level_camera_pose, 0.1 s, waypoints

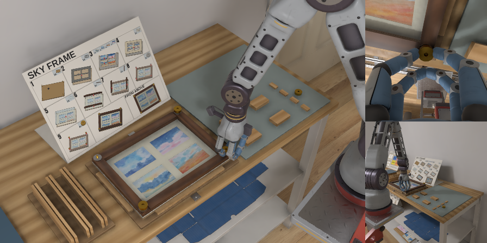R 146 1061 912, 0 100 0, 58 0 81, 17, tips 18 -16 147, 18 17 146, -18 5 142, -18 -5 143. Base. Camera 1919, 0 72 70, 100 0 0
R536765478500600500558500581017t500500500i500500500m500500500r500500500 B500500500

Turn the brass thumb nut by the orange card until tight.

R536765478500600500560500580004t500499500i500499500m500499500r500501500
